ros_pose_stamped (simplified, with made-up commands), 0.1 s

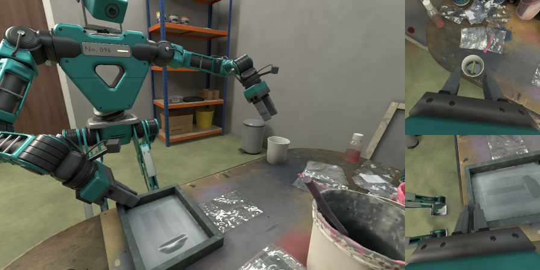R 479 -45 29, 0 67 -75, 100 0 0, 13. L 462 474 184, 49 30 -82, 32 -94 -15, 50. Camera 906 -112 344, -79 51 -34, 54 84 2
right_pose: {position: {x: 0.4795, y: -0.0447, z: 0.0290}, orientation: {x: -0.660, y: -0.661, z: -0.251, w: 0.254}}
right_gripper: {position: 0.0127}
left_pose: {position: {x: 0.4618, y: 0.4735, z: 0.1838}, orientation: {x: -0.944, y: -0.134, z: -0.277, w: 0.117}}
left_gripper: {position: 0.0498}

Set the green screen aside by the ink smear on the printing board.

right_pose: {position: {x: 0.4791, y: -0.0462, z: 0.0282}, orientation: {x: -0.659, y: -0.661, z: -0.254, w: 0.252}}
right_gripper: {position: 0.0003}
left_pose: {position: {x: 0.4615, y: 0.4736, z: 0.1837}, orientation: {x: -0.944, y: -0.134, z: -0.277, w: 0.117}}
